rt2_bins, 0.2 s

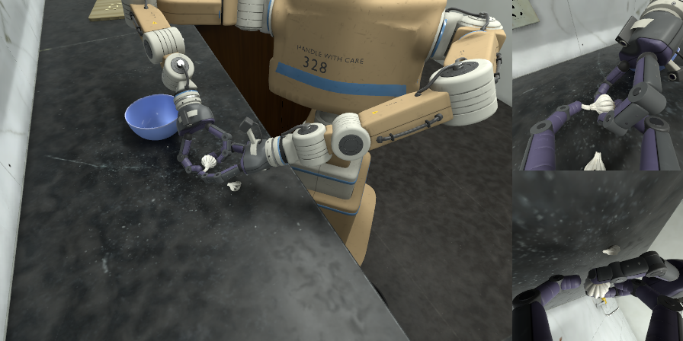R 491 -191 887, 56 58 -59, -34 81 48, 43, tips 0 -30 130, 0 30 131. L 491 -195 895, 22 -90 -37, -98 -20 -10, 45, tips 0 31 146, 0 -31 146. Camera 900 97 1401, -63 -27 -73, -38 92 -2

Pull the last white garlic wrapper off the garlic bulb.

0 127 127 129 135 144 143 167 128 128 128 128 128 128 128 128 128 128 128 128 193 128 128 128 128 128 128
